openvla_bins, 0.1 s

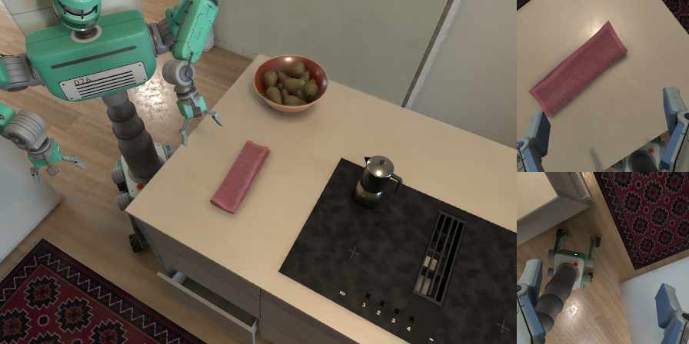R -606 6 1176, 0 55 83, -93 31 -21, 116. L -177 -120 1238, 26 78 57, -79 50 -34, 116. Base. Camera 1166, 0 -56 -83

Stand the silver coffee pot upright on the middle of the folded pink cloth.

128 128 128 128 128 128 255 128 128 128 128 128 128 255 125 134 116
